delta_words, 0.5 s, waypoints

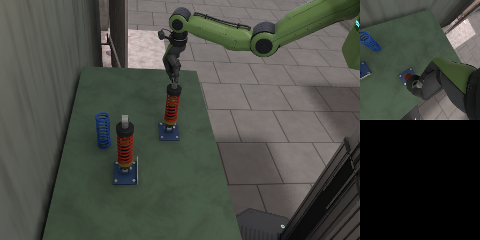R 56 644 959, 31 82 -48, -40 57 72, 11, tips 22 28 124, 15 62 125, 6 45 63, -10 43 56. Base. Camera 916, 8 66 75, 99 -11 0

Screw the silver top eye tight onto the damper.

R right 2 down 2 near 4 cw 33 tipleft 1 close 11t496532486i506469486m500500501r500500501 B501500500
